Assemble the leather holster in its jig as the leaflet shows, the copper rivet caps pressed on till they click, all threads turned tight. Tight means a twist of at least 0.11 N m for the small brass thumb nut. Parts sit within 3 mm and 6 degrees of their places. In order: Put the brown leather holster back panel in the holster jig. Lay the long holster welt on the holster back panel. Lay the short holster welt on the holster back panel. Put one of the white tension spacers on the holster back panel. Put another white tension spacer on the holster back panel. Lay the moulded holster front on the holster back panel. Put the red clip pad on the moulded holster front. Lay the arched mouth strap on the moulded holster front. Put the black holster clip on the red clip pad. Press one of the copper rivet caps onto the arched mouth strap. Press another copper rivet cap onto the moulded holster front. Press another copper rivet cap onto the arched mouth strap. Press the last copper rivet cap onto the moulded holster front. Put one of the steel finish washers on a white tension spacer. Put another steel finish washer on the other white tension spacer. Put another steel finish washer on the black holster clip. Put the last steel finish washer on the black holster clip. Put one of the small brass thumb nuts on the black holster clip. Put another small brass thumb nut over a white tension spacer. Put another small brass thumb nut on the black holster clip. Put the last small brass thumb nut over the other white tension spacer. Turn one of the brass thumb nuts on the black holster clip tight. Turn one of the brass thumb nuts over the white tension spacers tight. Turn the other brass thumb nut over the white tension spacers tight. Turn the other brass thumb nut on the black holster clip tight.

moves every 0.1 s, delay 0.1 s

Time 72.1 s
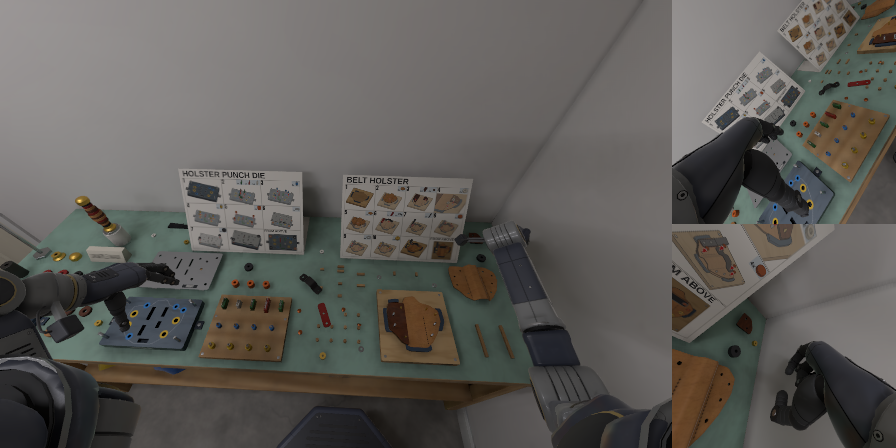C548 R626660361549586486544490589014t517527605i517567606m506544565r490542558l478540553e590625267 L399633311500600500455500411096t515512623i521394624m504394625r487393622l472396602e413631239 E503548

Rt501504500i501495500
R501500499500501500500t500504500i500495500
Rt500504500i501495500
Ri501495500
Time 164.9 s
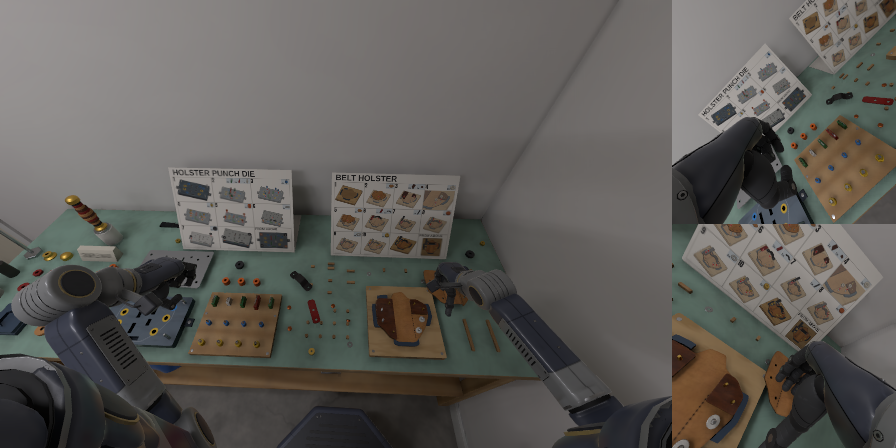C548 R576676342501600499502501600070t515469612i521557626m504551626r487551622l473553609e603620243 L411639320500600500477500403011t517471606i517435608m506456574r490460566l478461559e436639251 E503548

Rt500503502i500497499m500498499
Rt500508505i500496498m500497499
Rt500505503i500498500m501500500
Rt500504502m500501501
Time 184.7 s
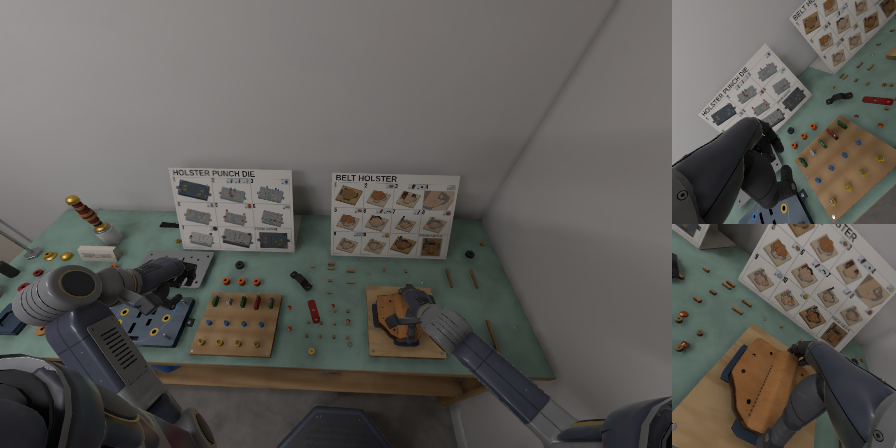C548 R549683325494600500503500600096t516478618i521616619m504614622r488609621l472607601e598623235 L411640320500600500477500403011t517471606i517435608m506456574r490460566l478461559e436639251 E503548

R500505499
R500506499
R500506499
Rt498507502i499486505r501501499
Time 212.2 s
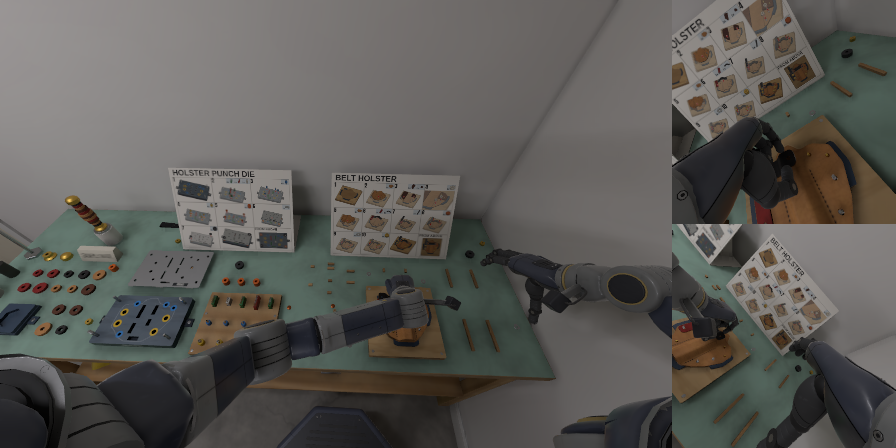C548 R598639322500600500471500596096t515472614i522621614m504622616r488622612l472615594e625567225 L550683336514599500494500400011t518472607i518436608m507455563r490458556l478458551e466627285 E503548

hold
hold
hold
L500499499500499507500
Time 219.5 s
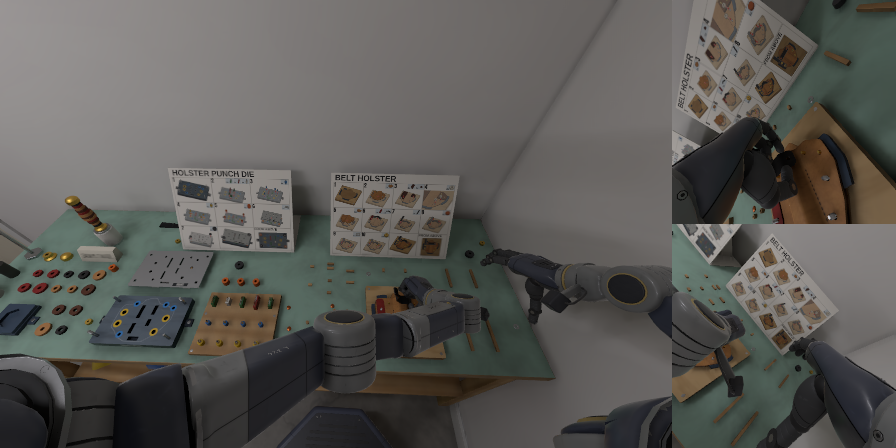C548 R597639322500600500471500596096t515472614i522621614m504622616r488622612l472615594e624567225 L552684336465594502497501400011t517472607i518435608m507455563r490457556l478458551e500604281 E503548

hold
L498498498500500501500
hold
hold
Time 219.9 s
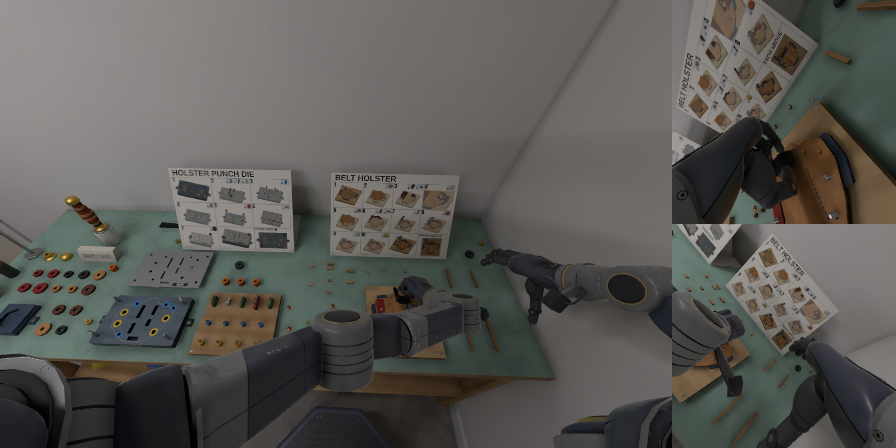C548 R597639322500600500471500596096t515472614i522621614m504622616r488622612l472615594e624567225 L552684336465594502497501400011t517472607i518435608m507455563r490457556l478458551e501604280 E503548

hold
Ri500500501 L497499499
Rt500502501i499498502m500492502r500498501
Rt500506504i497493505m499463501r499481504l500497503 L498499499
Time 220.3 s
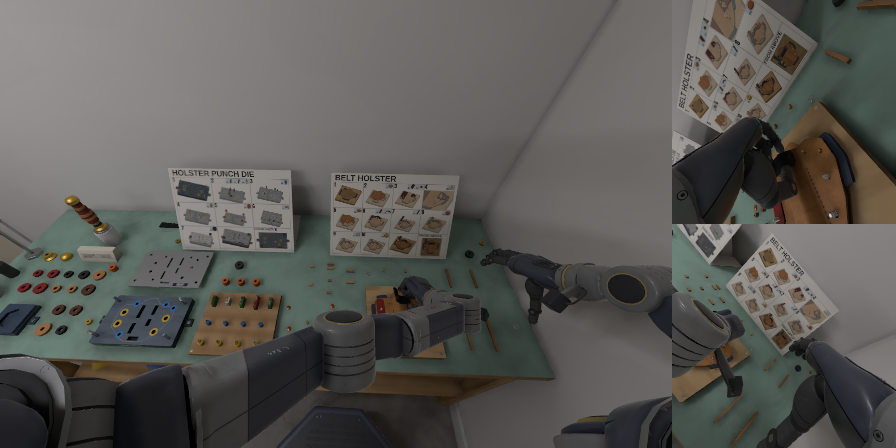C548 R597639322500600500471500596096t515472614i521621615m504621616r488622612l472615594e624567225 L551684336464593502497501400011t517472607i518435608m507455563r490457556l478458551e501604280 E503548

Rt500511507i495488508m500434482r500437494l502466512
Rt501512507i495487507m502437462r502426468l506432497
Rt500510505m504463461r503447452l506432465
Rm502488477r502481462l504463455
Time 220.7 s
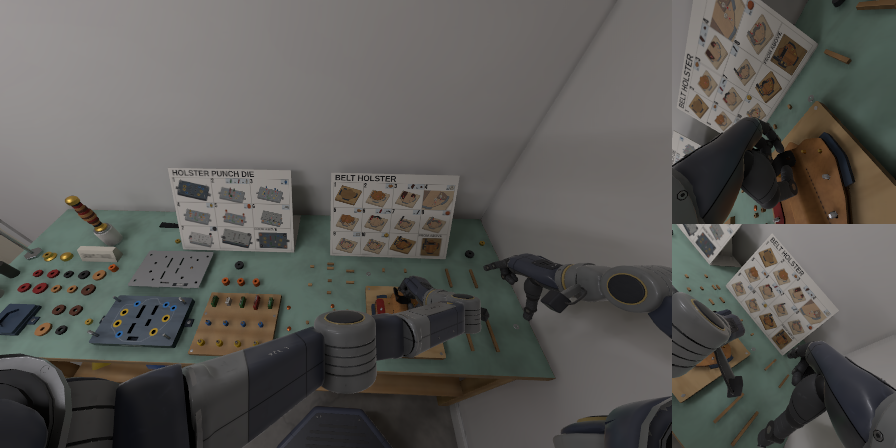C548 R597639322500600500471500596080t516484621i516608623m505550590r488549594l476560601e624567225 L552684336464593502497501400011t517472607i518435608m507455563r490457556l478458551e501604280 E503548

Rm500497491l501493472
Rl501500493
Rr500500498l501500498
Rm500500499
Rl500500498
Rl500500498
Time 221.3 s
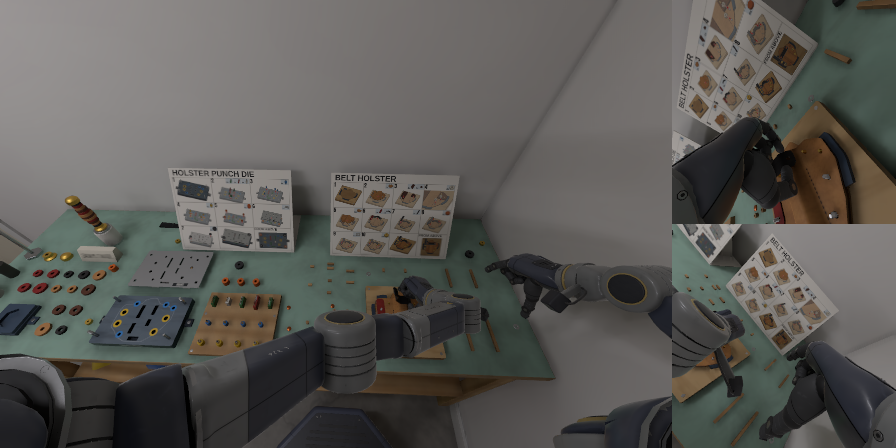C548 R597639322500600500471500596071t515488623i515605623m506544574r490540566l479539561e624567225 L551684336464593502497501400011t517472607i518435608m507455563r490457556l478458551e501604280 E503548

Re499509499
Re497524494
Re494535493
Re492538494
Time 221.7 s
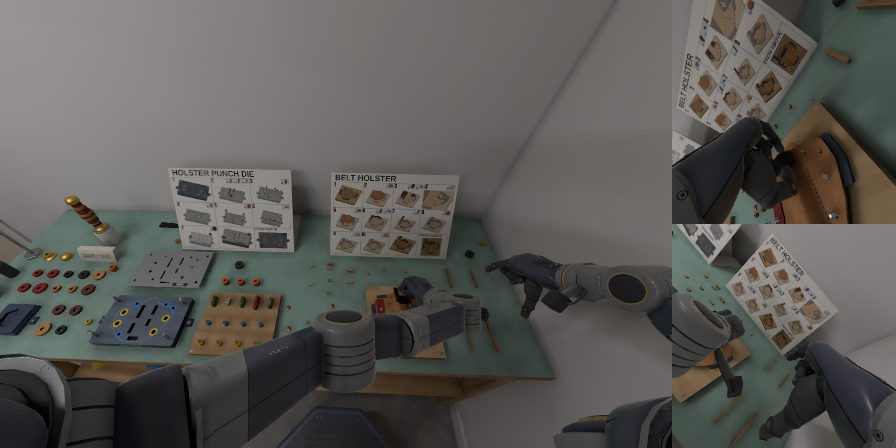C548 R597639322500600500471500596071t515488623i515605623m506544574r490540566l478539560e624572223 L551684336464593502497501400011t517472607i518435608m507455563r490457556l478458551e501604280 E503548

Re490539496
Re488539498
Re486538500
Re484537503
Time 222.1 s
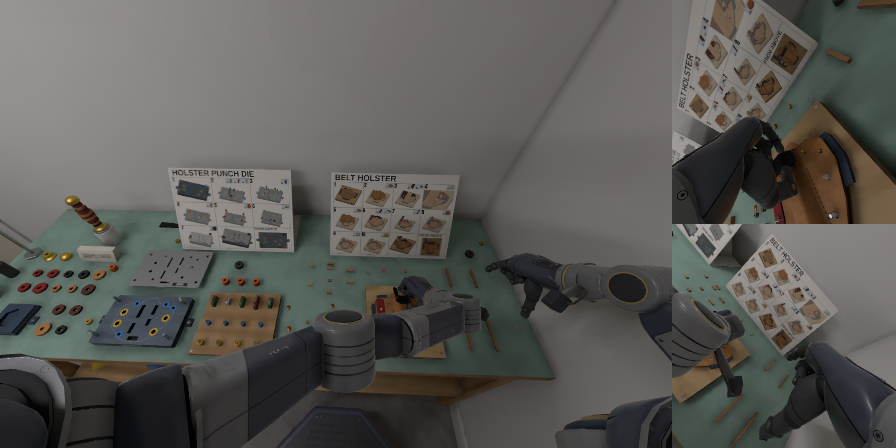C548 R597639322500600500471500596071t515488623i515605623m506544574r490540566l478539560e619589221 L551684336464593502497501400011t517472607i518435608m507455563r490457556l478458551e501604280 E503548

Re483536505
Re486528505
hold
hold
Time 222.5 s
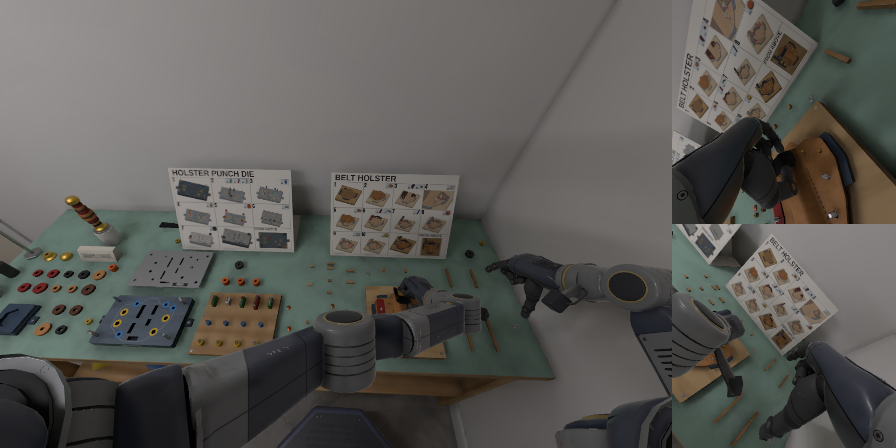C548 R597639322500600500471500596071t515488623i515605623m506544574r490540566l478539560e612604222 L551684336464593502497501400011t517472607i518435608m507455563r490457556l478458551e501604280 E503548

hold
hold
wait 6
R493501502498502504500t500509501i500490502 L496492498
R487503506497505509500t500516501i500482498 L494486497
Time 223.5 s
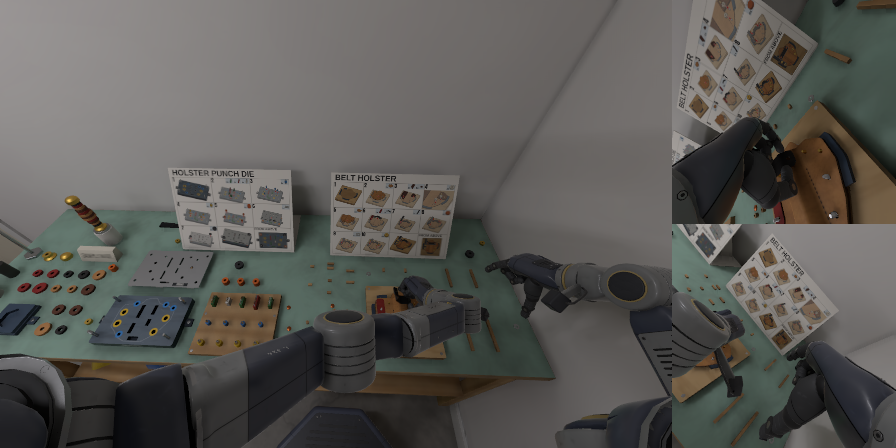C548 R597639322500600500471500596071t515488623i515605623m506544574r490540566l478539560e612604223 L552684336464593502497501400011t517472607i518435608m507455563r490457556l478458551e501604280 E503548

R485504508496506511500t500516497i500484495 L490485498500500497500
R485505508495506511500t500513491i500486486 L488483497500500494500e464519518
R484505508495506511500t501513484i501488486 L485482498499500490500
R482505508495506512500t501510486i501490490 L483482500498499487500
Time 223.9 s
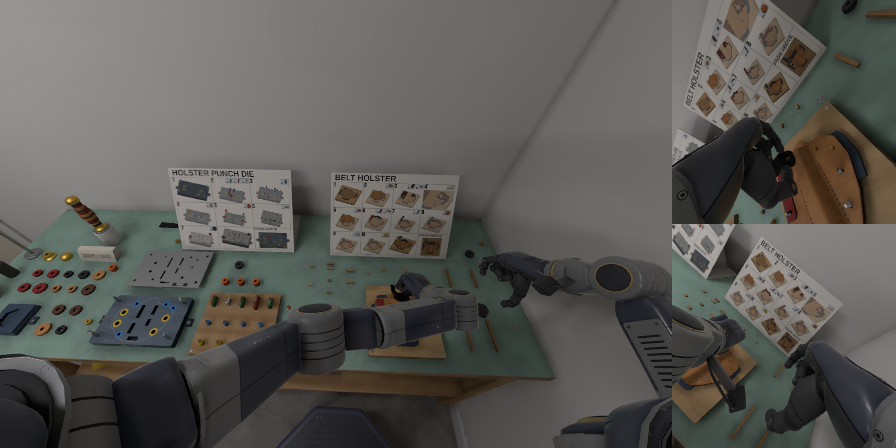C548 R591641325484599494478503598042t515507620i515584618m506544574r490540566l478539560e612606228 L549677335469595502497501400011t517472607i518435608m507455563r490457556l478458551e488612288 E503548

R482506508495507513500t500505492i500497496 L483484503497497484500
R482506509495507513500t500503497i500498499 L486489505496495481500
R483507509495507512500t500503499 L488492507495494480500
R483507509495507512500 L489493508495493480500
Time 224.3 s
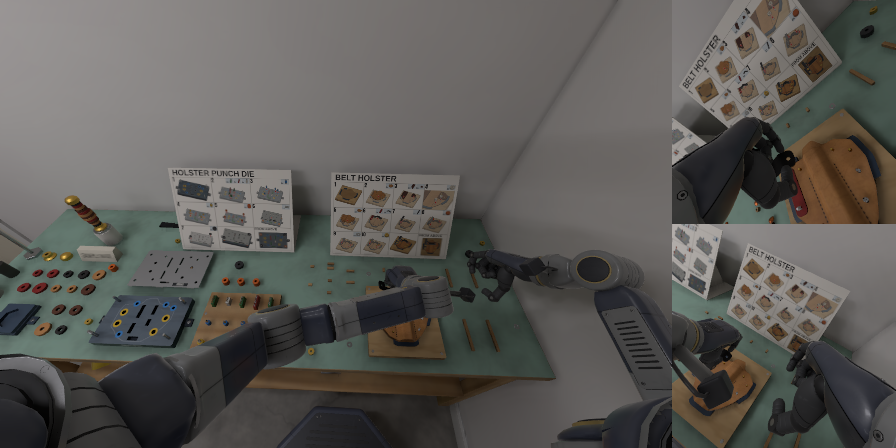C548 R583644329465593489487507599027t516517607i516575608m506544574r490540566l478539560e611610233 L543671336493600497501498400011t517472607i518435608m507455563r490457556l478458551e470622290 E503548

R482506509495508513500 L489493508495493480500
R482506509495508513500 L488493509495493480500
R481507508495507513500 L488494509496493480500
R481507508495507513500 L488494509496493480500
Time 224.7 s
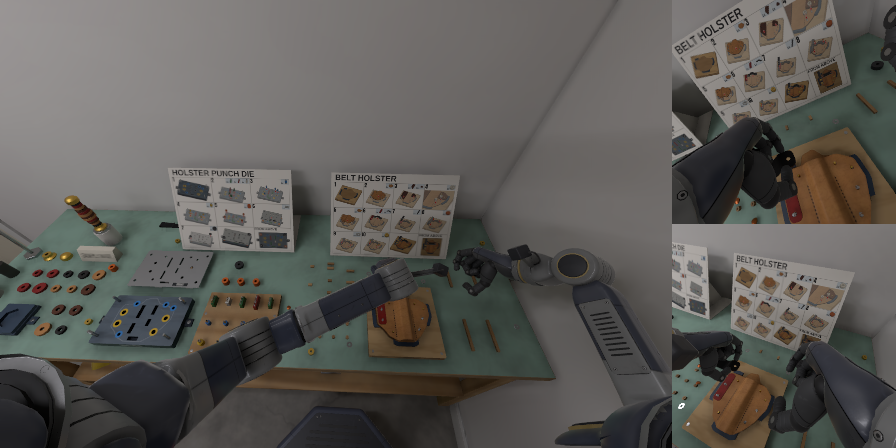C548 R575647334446583486497514599024t516519606i516574608m506544574r490540566l478539560e608614238 L540668340525596491510488401011t517472607i518435608m507455563r490457556l478458551e458628285 E503548

R482507508495507513500e493507508 L488494509495493480500
R482507508495507513500 L488495508495493480500
R482507508495507513500 L489495508496493480500
R482507508494507513500 L489495508496493480500
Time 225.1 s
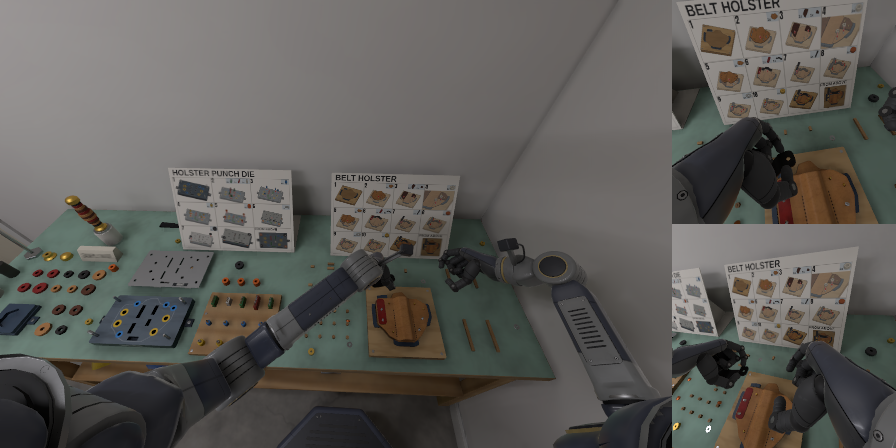C548 R566650338429569487503523597024t516519606i516574608m506544574r490540566l478539560e604618241 L536665344554583489515477404011t517472607i518435608m507455563r490457556l478458551e451634277 E503548

R482507508494507512500 L488495508496494480500
R481507508495507512500 L489495508496494480500
R481508508495508513500 L489496508495493480500
R481508508495508513500 L489496508495493480500
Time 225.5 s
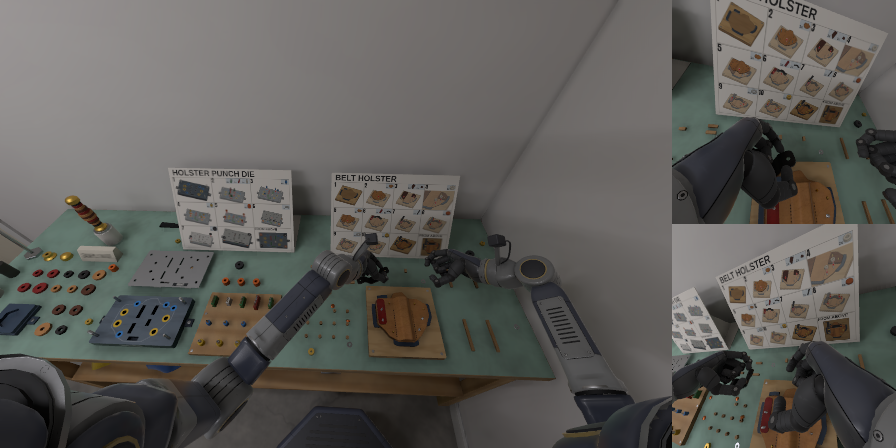C548 R558653342415552489508533594024t516519606i516574608m506544574r490540566l478539560e599623244 L533662348578562491515466407011t517472607i518435608m507455563r490457556l478458551e446637268 E503548

R481507508495507513500 L490496508496493479500
R481507508495507513500e489508505 L490496508496493479500
R481508507495507513500e489507504 L490496507495493480500
R481508507495507513500 L490495508495493480500
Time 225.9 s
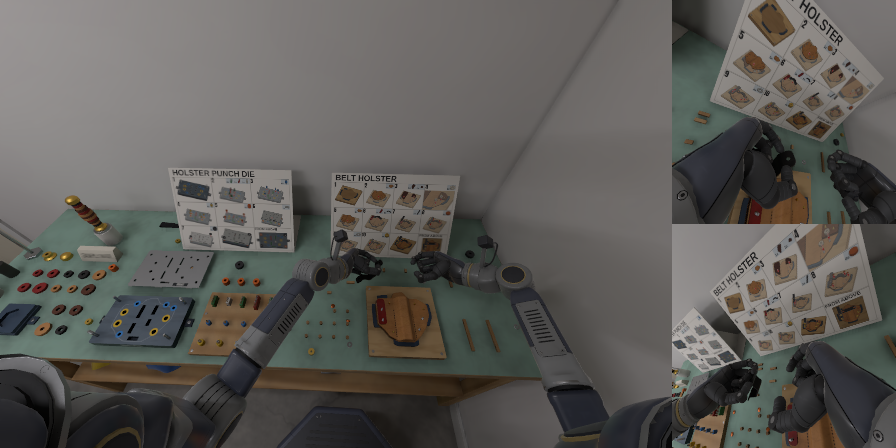C548 R550655346406533496511542590024t516519606i516574608m506544574r490540566l478539560e593627245 L529660352594534496513455412011t517472607i518435608m507455563r490457556l478458551e445638262 E503548

R480508507494507512500 L491496507496493480500
R480508507494507512500 L491496507496493480500
R481507507495508513500 L491496507495493480500
R481507508495508513500 L492496507495494479500
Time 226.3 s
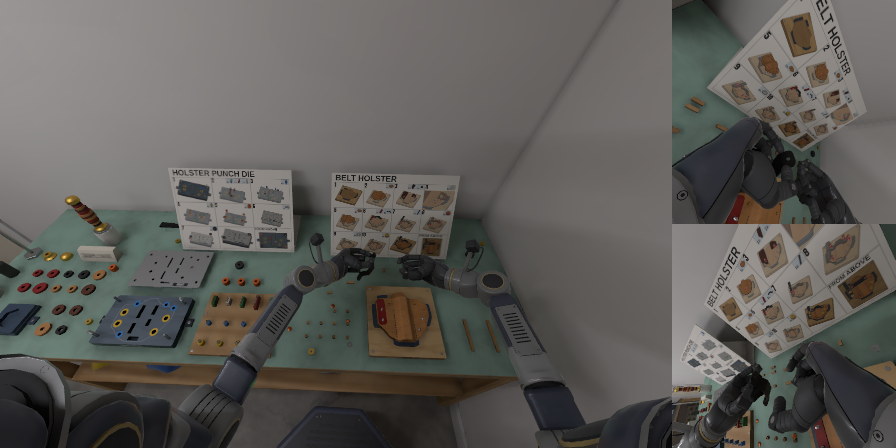C548 R541659350401513504511552584024t516519606i516574608m506544574r490540566l478539560e587631247 L526657357600504506507446416011t517472607i518435608m507455563r490457556l478458551e444639259 E503548

R483507507495506511500 L493496507496494480500
R486505505496505509500 L493495507496493481500
R491503502498504506500 L494496505497495486500
L497498501499498493500
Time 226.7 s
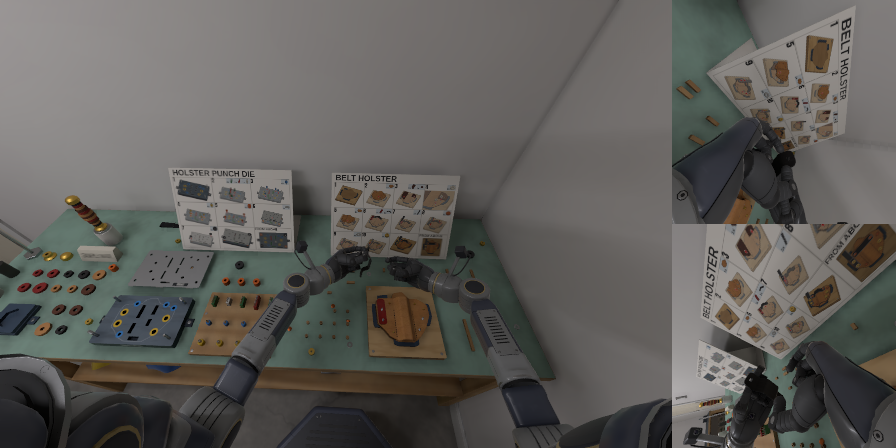C548 R534661354401497514509560579024t516519606i516574608m506544574r490540566l478539560e581634248 L522654361596475516498440420011t517472607i518435608m507455563r490457556l478458551e445639258 E503548

R499499499
hold
hold
hold
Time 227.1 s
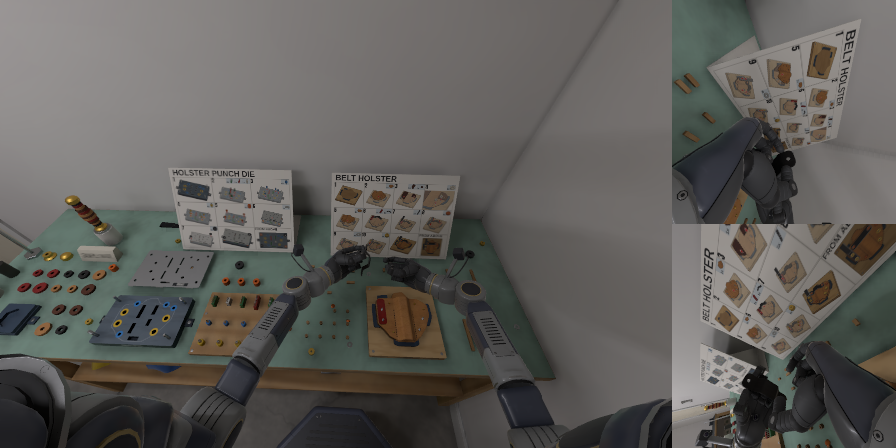C548 R533661354401495515509561579024t516519606i516574608m506544574r490540566l478539560e579634248 L522654361594470518496439421011t517472607i518435608m507455563r490457556l478458551e446639259 E503548

hold
L500499499
R500499499
hold
L500500499
hold
Ri500499500
R494499499
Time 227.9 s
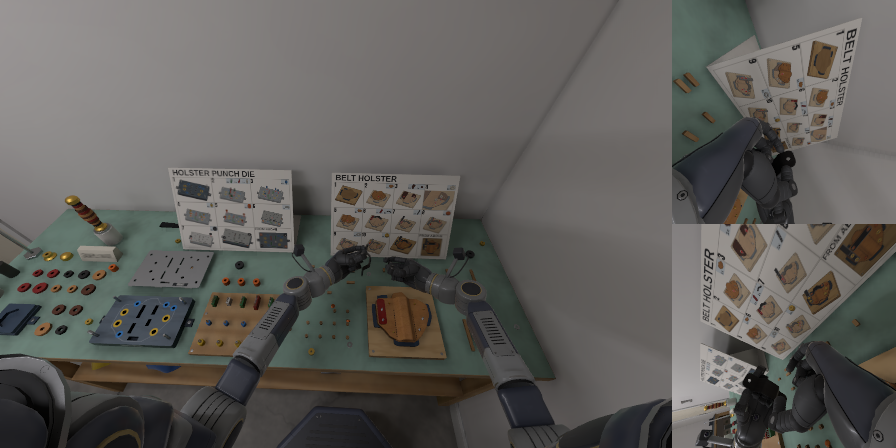C548 R533661354401495515509561579024t516519606i516574608m506544574r490540566l478539560e580634248 L522654361594470518495439421011t517472607i518435608m507455563r490457556l478458551e446639259 E503548

R486499500501501501500t500503500i501496499m500500498r500500498l500500499
R481499501501502502500t500501500i500498500m501500500r501500500l501500500
R482499501t500504499i500496499m500500499r500500499l501500499e496502501
R485499500500501501500t500500499i500499500m500500501r500500501l501500500e499501502
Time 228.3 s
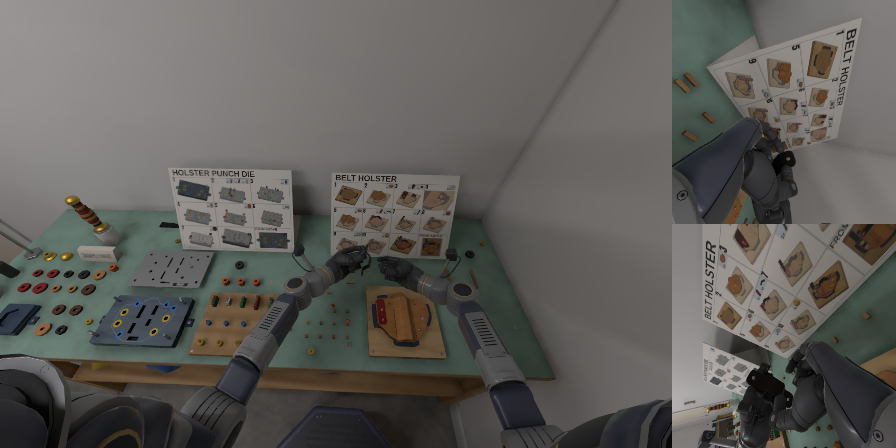C548 R527661355402493517509560579021t516521606i517571607m507544573r490540565l479539559e577635247 L522654361594470518496439421011t517472607i518435608m507455563r490457556l478458551e446639259 E503548

R489498500t501500500i500502500
R491498500t500499501l500500501
R492499500
R493499500
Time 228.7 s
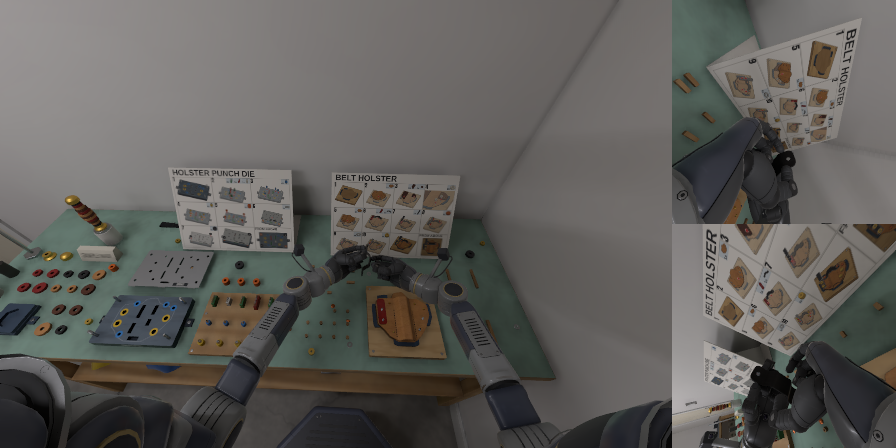C548 R522661355402492517509560579021t517522606i517572607m506544574r490540566l479539560e576635248 L522654361594470518496439421011t517472607i518435608m507455563r490457556l478458551e446639259 E503548

hold
hold
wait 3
R499499499t501504500i500496501
Rt501505500
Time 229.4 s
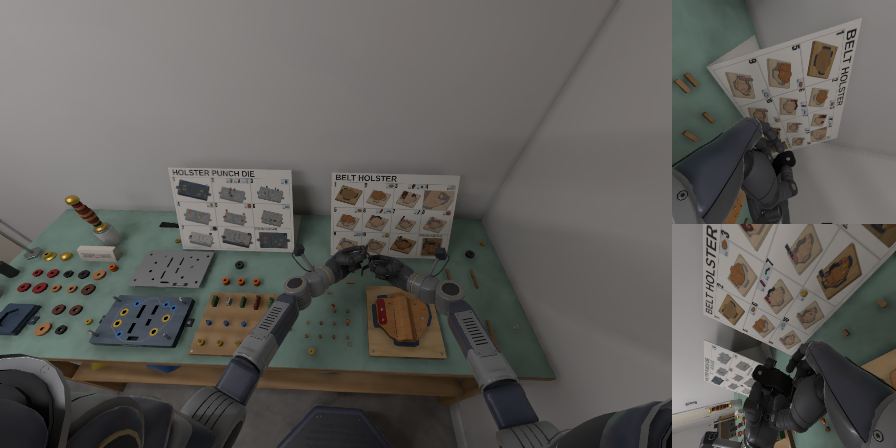C548 R521661356402492517509560579021t516522607i517573607m506544574r490540566l479539560e576635248 L522654361594470518495439421011t517472607i518435608m507455563r490457556l478458551e446639259 E503548

Ri501495500
Ri501494500
Rt500501500i501495500
Rt500502500i500500499
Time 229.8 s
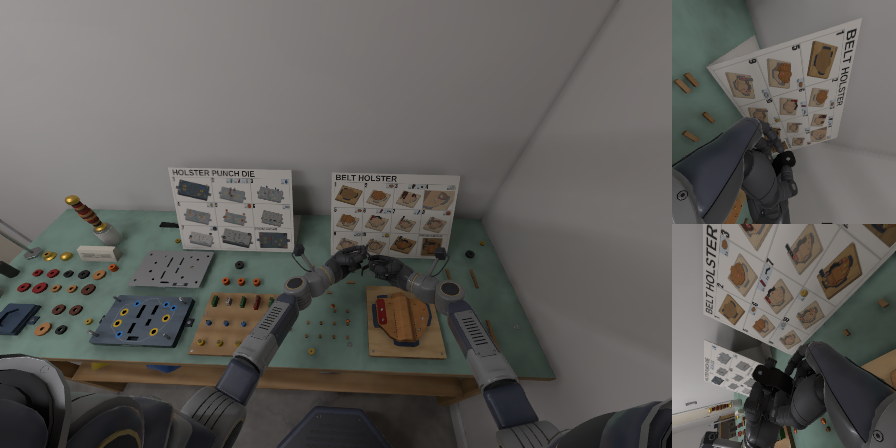C548 R521661356402492517509560579014t517526607i518567608m506544574r490540566l479539560e576635248 L522654361594470518495439421011t517472607i518435608m507455563r490457556l478458551e446639259 E503548

Rt500503499
Rt500500499i500498499
Rt500500499i500495499m500500499r500500499l500500499
Rt500502499i501493498m500500497r500500497l500500497
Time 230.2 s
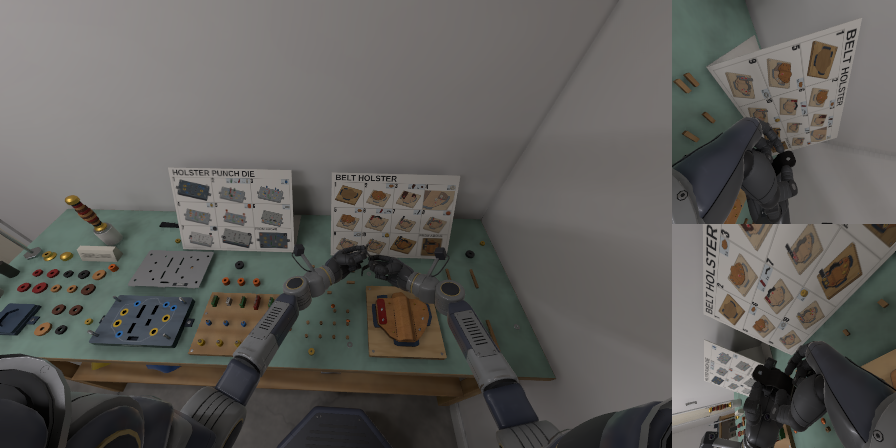C548 R521661356402492517509560579012t517528606i517567607m506544574r490540566l479539560e576635248 L522654361594470518496439421011t517472607i518436608m507455563r490457556l478458551e446639259 E503548

Rl501500497
Rt501504499i501495499m500500497r500500497
Rt500503499m500500497r500500497l501501498
R499499499m500500497l500500498
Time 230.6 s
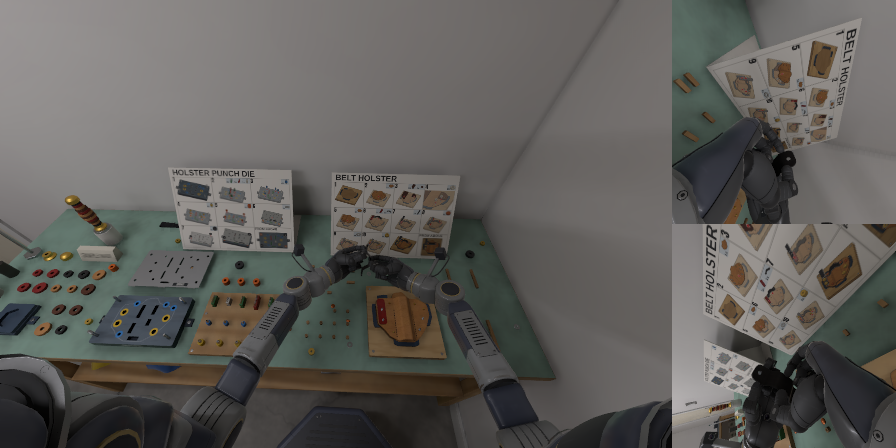C548 R521661356402492517509561579011t517528606i518564607m506544571r490540563l479539557e576635248 L522654361594470518495439421011t518472607i518436608m507455563r490457556l478458551e446639259 E503548

Rm500500497r500500497l500500498
Rm500500497r500501498l500500498
L500499499
hold
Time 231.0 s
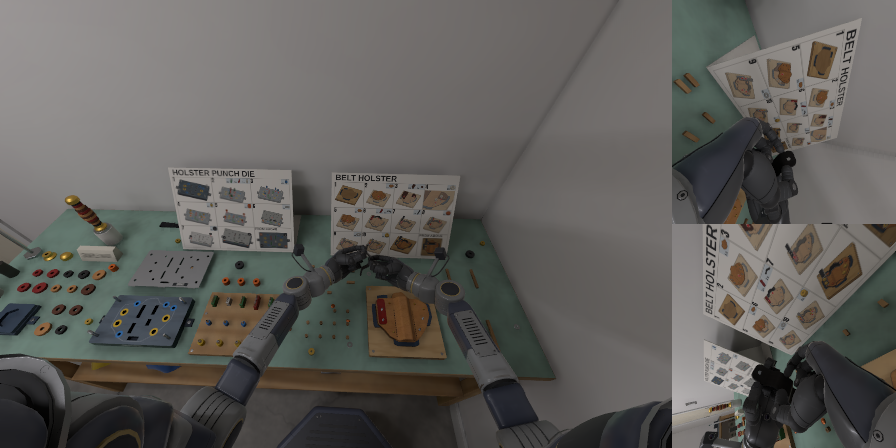C548 R521661356402492517509560579010t517529606i518564608m506544566r490541559l479540554e576635248 L522654361594470518496439421011t518472607i518436608m507455563r490457556l478458551e446639259 E503548

Rm500501499r500501499l500501499
Lt499498499i501505498
Lt499499500i500502500
Lt500501500i500499500
Lt500503500i500498500
Lt500504500i500496500
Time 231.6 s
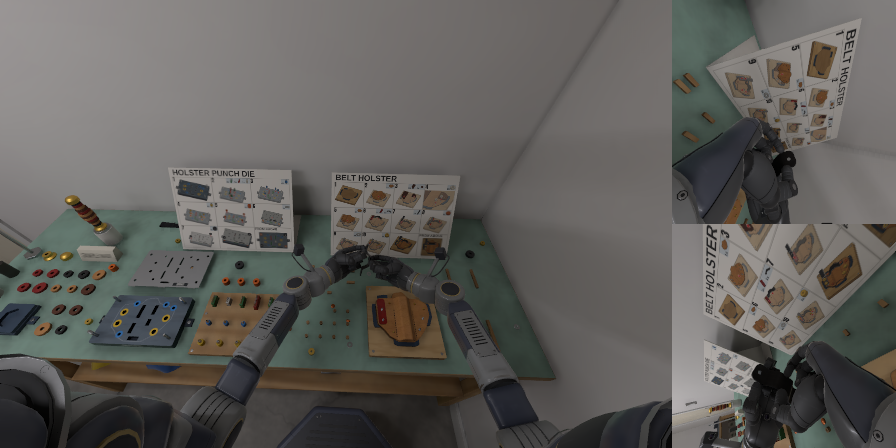C548 R521661356402492517509560579011t517529606i518564608m506545565r490542558l478541553e576635248 L522654361594470518496439421012t518473607i518435608m507455563r490457556l478458551e446639259 E503548

Lt499505500i499495500
Li499495500m500501505r500502504l500501502
Lm500502507r500501503l500502506
Lm500501508r500502507l500502505
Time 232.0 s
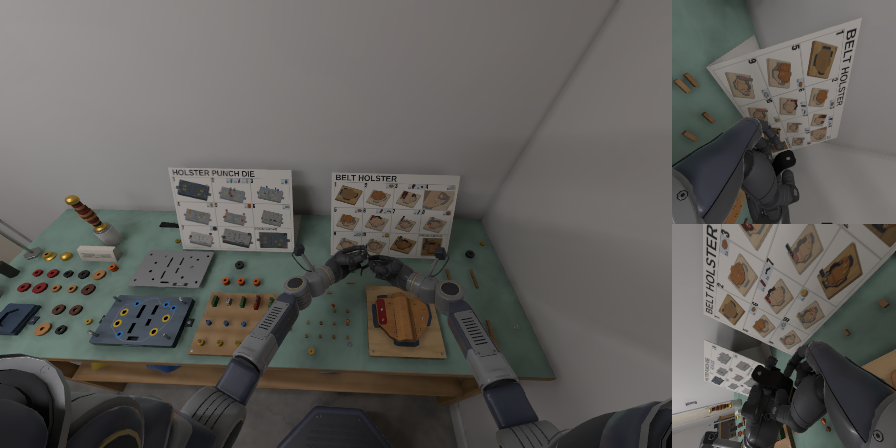C548 R521661356402492517509560579011t517529606i518564608m506545565r490542558l478541553e576635248 L522654361594470518495439421020t517478607i517430608m507456566r490459558l478459552e446639259 E503548

Lm500500506r500501504l500501504
L498499499l501500503
L490500499m500499502r500500502
L480500499500500501500
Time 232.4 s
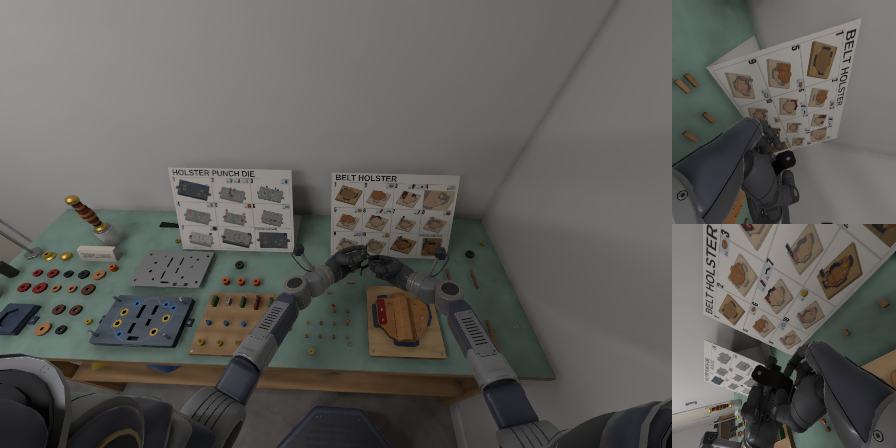C548 R521661356402492517509560579011t517529606i518564608m506545565r490542558l478541553e576635248 L521654361594470518495439421020t517478607i517429608m507457573r490460562l479461558e446639259 E503548

L473499498503503506500r500500502l500500501
L469498496507507513500r500500502
L465497494510510519500m500500501
R500500498501499499500 L462496494513512523500
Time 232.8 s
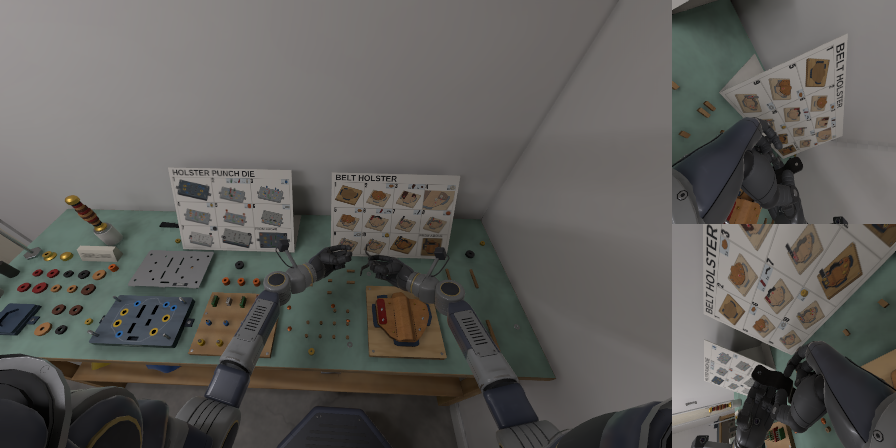C548 R521661356402492517509560579011t517529606i518564608m506545565r490542558l478541553e576635248 L509654360598482510498444417020t517478607i517429608m507456574r490460565l479461559e444639256 E503548

R505501496502497492500 L460495494514513525500
R510502494503495484500 L460495493514514525500e489498509
R512502492504493481500 L461495492513514525500
R511502491504492480500 L461495492513514526500
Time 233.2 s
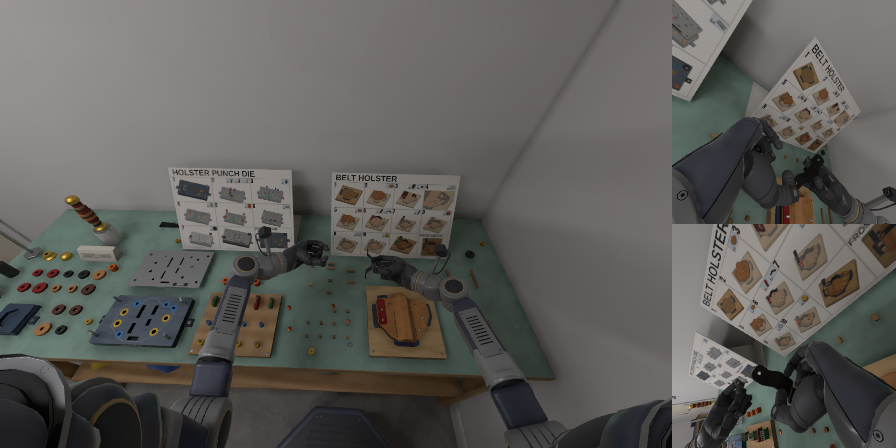C548 R524662354401508512514556582011t517529606i518564608m506545565r490542558l478541553e579634248 L492654356598520491499462408020t517478607i517429608m507456575r490460566l479461559e442639257 E503548

R511503491504493480500e520490502 L463495492514514526500
R511503492504493481500e520490503 L463495492514514525500
R511503492504493481500e518490503 L463495491514514525500
R510503492504493481500 L464495491514514526500
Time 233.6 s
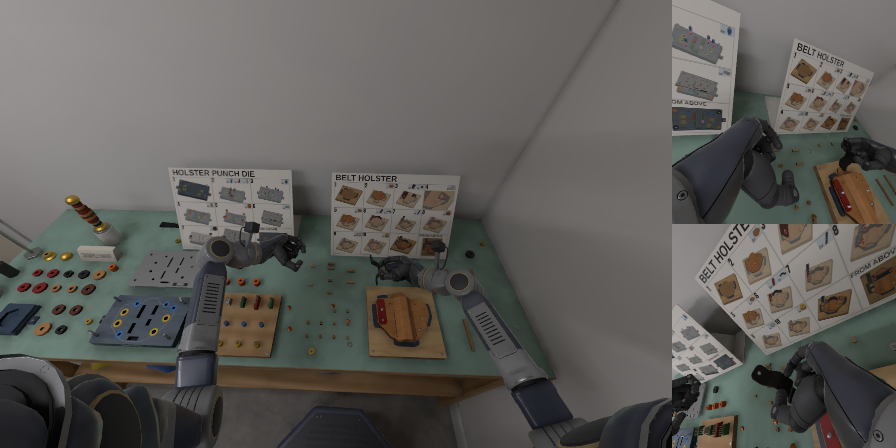C548 R529665350407536502520545587011t517529606i518564608m506545565r490542558l478541553e587631249 L474654353579558481492479403020t517478607i517429608m507456575r490460566l479461559e437638261 E503548

R510502491504493481500 L465495491514514526500
R509503491504493480500 L464496490513514525500
R509503492504493480500 L465497490513514525500
R509503492504493481500 L465498490513513525500
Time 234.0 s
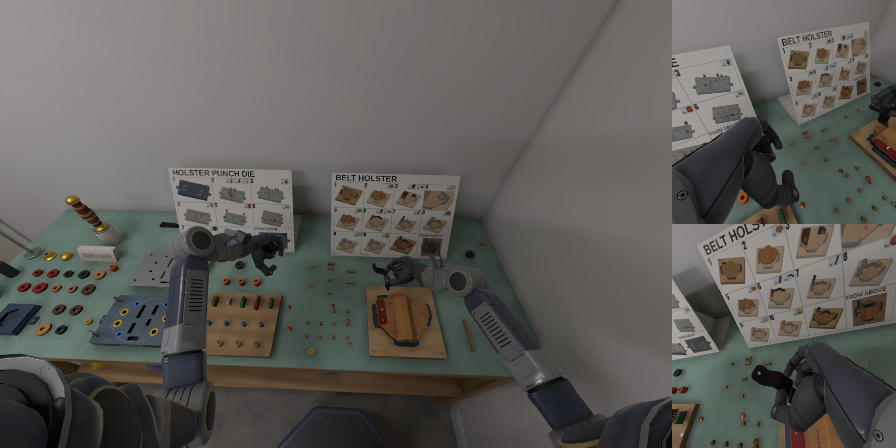C548 R534667347422563496522533592011t517529606i518564608m506545565r490542558l478541553e593627249 L457653349546587483476493403020t517478607i517429608m507456575r490460566l479461559e434637262 E503548

R509503491504493481500e511492503 L465498490513513525500
R509504491504492481500 L468498489512513524500
R509504491504493481500 L474499491510510519500
R509504491504493481500 L481499494507507513500
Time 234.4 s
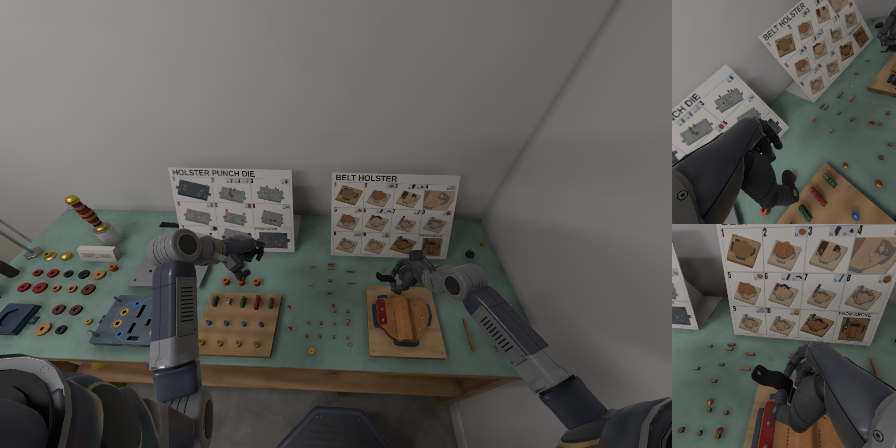C548 R540670343444583493520521596011t517529606i518564608m506545565r490542558l478541553e598624250 L441653345509600496459500409020t517478607i517429608m507456575r490460566l479461559e434638258 E503548

R508504491504493480500 L490499497504504507500
R508505491504493480500
R508505491504493481500 L500500499
R508505491504493481500e504496502
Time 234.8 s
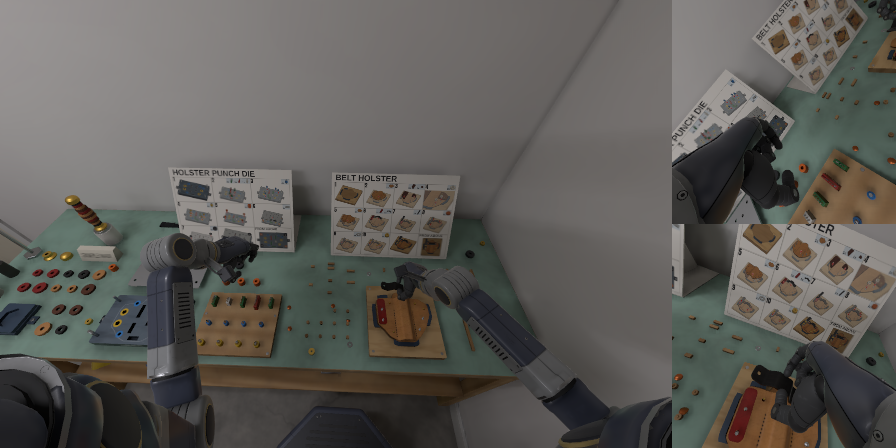C548 R545673340472596495514509599011t517529606i518564608m506545565r490542558l478541553e599622250 L436653344500600501455500411020t517478607i517429608m507456575r490460566l479461559e436638256 E503548

R507506491504493481500e503497504
R506508491504493482500
R505512493503495487500
R504514495501498493500
